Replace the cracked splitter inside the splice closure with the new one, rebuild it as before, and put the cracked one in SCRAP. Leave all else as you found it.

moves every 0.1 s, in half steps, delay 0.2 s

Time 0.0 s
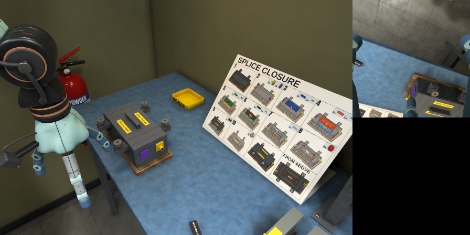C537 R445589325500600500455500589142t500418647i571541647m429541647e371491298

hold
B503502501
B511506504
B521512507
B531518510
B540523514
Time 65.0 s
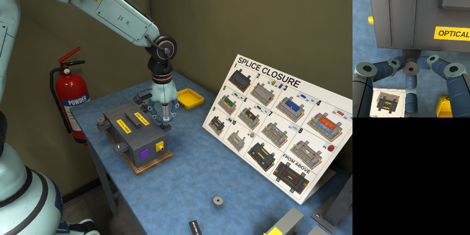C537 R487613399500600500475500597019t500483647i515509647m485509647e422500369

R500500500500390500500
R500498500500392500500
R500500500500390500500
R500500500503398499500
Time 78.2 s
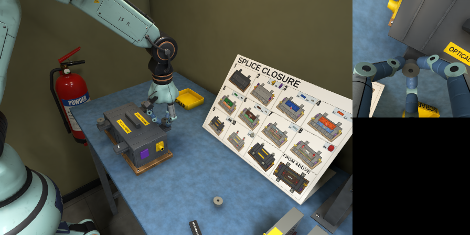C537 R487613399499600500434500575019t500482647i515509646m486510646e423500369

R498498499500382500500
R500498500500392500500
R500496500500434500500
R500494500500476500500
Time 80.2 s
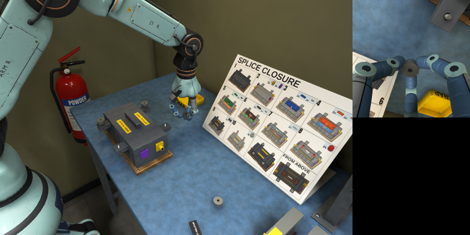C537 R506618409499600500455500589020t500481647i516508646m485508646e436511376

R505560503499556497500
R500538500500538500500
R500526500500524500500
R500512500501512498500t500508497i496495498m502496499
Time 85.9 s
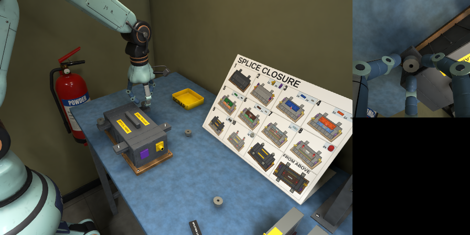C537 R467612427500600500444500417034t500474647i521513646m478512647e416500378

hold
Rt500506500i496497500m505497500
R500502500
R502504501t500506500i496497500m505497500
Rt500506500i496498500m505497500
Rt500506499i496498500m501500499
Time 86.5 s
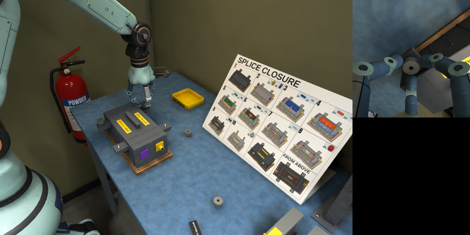C537 R467613427500600500444500417027t500479647i519511647m481511647e416500378

Rt500502499i499500500m503498499
R501500498500492500500t500505497i494496497m508495496
R500500500500454500500t500508496i490494494m513492494
R500500500500412500500m512493494
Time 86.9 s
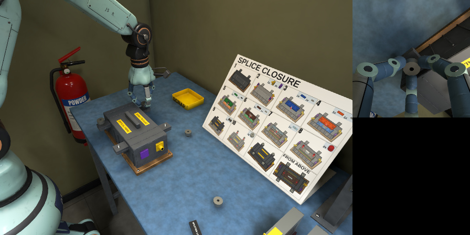C537 R467613427500600500445500417022t500482647i517510647m483510647e416500378

R500500500500394500500
R500500500502392501500t500509496i492493496m513494494
R500498500502390501500t500510495i491493495m514494493
R501498498501390498500t500511495i489492494m515493493
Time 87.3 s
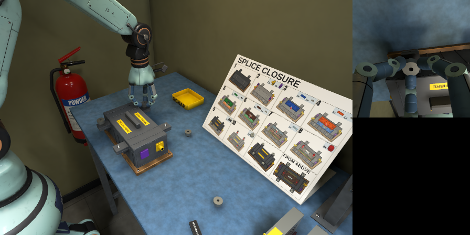C537 R467613427500600500496500400020t500483647i515510646m483509647e416500379

R501500498501392498500m516493492
R501498498500388500500t500512495
R501498498500388500500m515493493
R500500500502388501500
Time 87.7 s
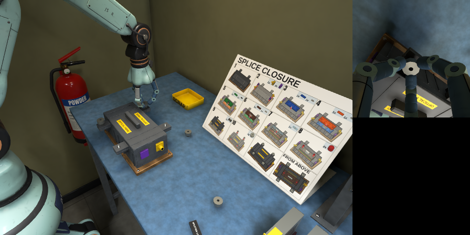C537 R467613427500600500578500437020t500483647i515509646m484509647e416500378

R500498500502390501500
R503498499500390500500
R503500499500392500500
R502500501500390500500
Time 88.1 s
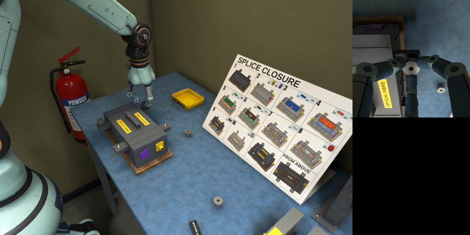C537 R467613427500600500600500507020t500483647i516509646m485509647e416500378

R500498500501390498500
R501498498501388498500t500512494i488492493m513492493
R503500499500388500500
R502500501500388500500
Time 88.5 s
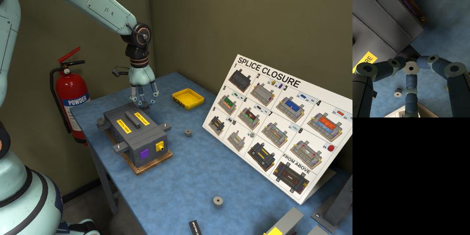C537 R467613427500600500553500585020t500483647i516509646m485510647e416500378

R502498501502388501500
R500498500500390500500
R500498500500392500500
R500498500500390500500
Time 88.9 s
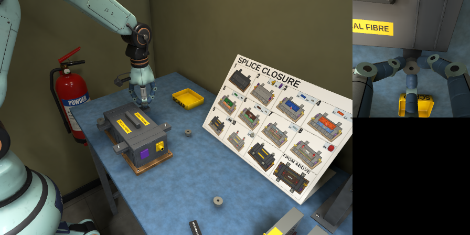C537 R467613427500600500472500596020t500483647i516509646m485510647e416500378

R502498501500390500500
R500498500500390500500i487492493m512490493
R500498500502388501500
R501498498502388501500
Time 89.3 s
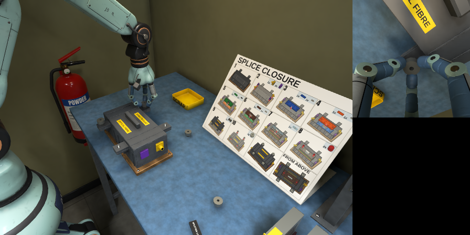C537 R467613427500600500410500544020t500483646i516509646m485510647e416500378

R501498498501388498500
R500498500501396498500
R502498501500438500500
R502498501500480500500
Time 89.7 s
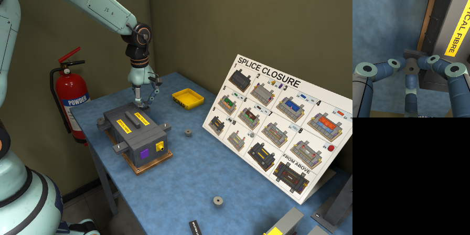C537 R467613427500600500407500462020t500483646i515509646m484509647e416500378

hold
R500498500500500500500t500511495i488490493m514492492
hold
Rt500508496i491493495m511494494
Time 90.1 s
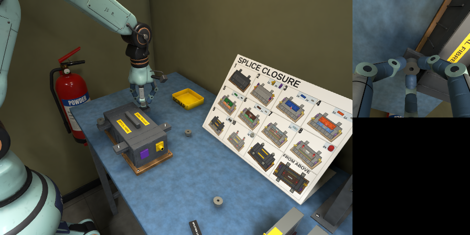C537 R467613427500600500416500446020t500483646i515510646m484509647e416500378

Rt500503499i497498499m504497499
R500496500500508500500t500499500i501501500m499500500
R500496500500546500500t500497500i503502500m497501500
R500498500500588500500t500496500i503502500m496501500
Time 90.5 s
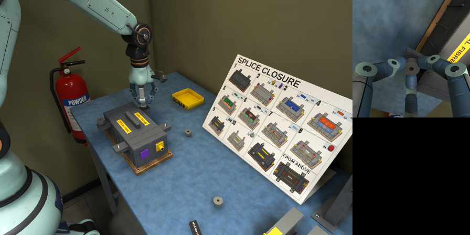C537 R467613427500600500415500447021t500482647i516510646m483510647e416500378

R498500499500606500500
R498502499498610499500t500498500
R500500500497610501500t500499500m500501500
R500500500500610500500t500499500m501501499
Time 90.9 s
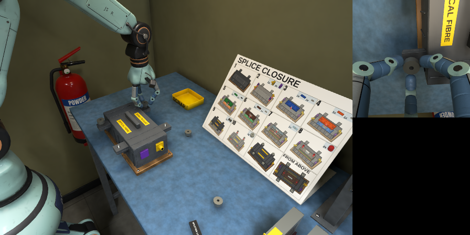C537 R467612427500600500400500509029t500478647i519512647m479511647e416500378

R500500500500610500500
R500500500500612500500
R500500500500610500500
R500500500500612500500
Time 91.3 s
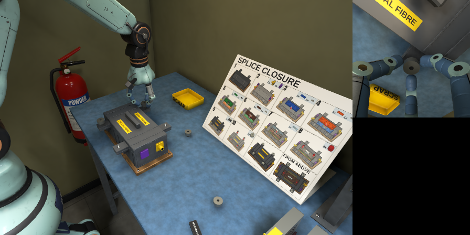C537 R467612427500600500440500580029t500477647i519512647m480512647e416500378

R500500500499610502500i501500500
R500500500499610502500
R500500500500610500500
R500500500500610500500
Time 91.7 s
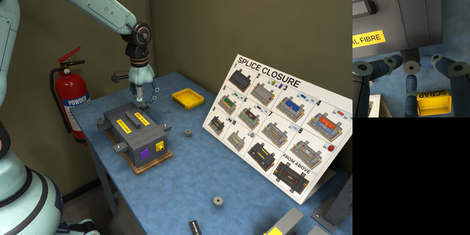C537 R467612427500600500520500598030t500477647i520512647m480512646e416500378

R500500500500610500500
R500500500500610500500
R500500500500612500500
R500500500500610500500
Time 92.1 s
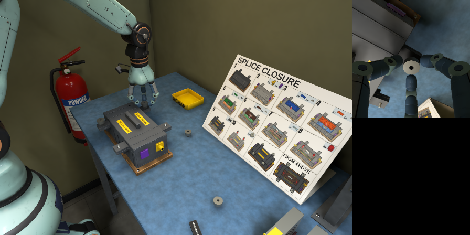C537 R467612427500600500580500560030t500477647i520512647m480512646e416500378

R500500500499610502500
R500500500499610502500
R500500500498610499500
R500500500498612499500
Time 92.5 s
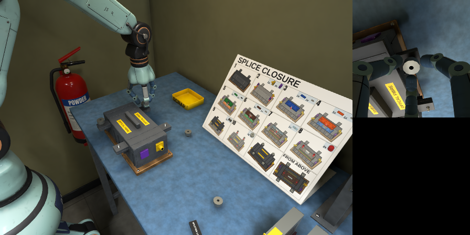C537 R467612427499600500595501470030t500477647i520512647m480512646e416500378

R500500500500608500500
R500500500500610500500
R500500500500610500500
R500500500500612500500
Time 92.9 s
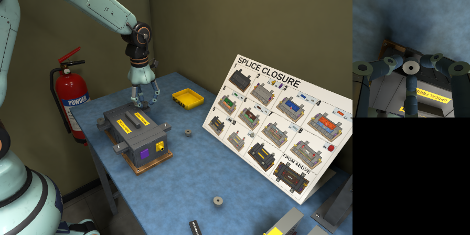C537 R467612427500600500542500409030t500477647i520512647m480512646e416500378

R500500500498608499500
R500500500498602499500
R500500500500566500500
hold
